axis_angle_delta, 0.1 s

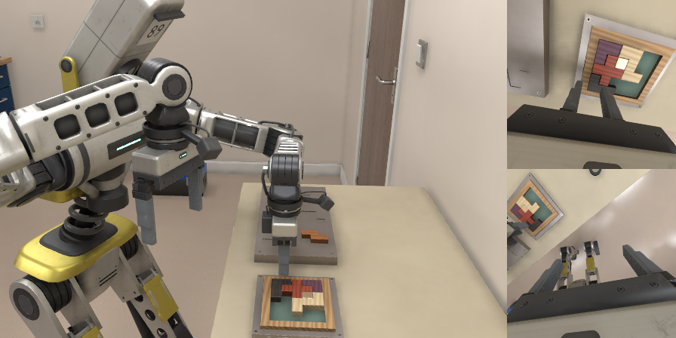R 370 -201 273, 0 0 -100, 0 -100 0, 110. L 445 59 64, 1 0 -100, 40 -92 0, 34. Base. Camera 779 -732 620, -42 83 -37, 89 46 0

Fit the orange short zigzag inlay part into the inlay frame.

right position: 0.0 0.0 0.0
left position: 0.8 4.9 0.7; rotation: -0.02 0.93 0.37 0.1
base: 0.0 0.0 0.0
